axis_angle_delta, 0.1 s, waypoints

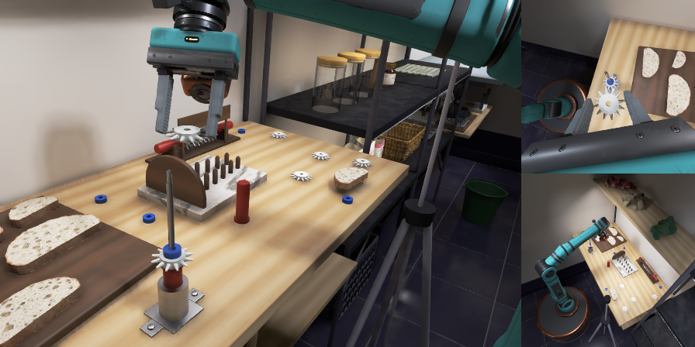R 565 129 259, -13 45 -89, 96 28 0, 55. Base. Camera 287 556 430, 34 -84 -42, -92 -40 6

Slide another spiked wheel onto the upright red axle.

position: -1.4 4.6 -0.2; rotation: 0.27 0.01 -0.96 1.5; gripper: 4.5
base: 0.0 0.0 0.0
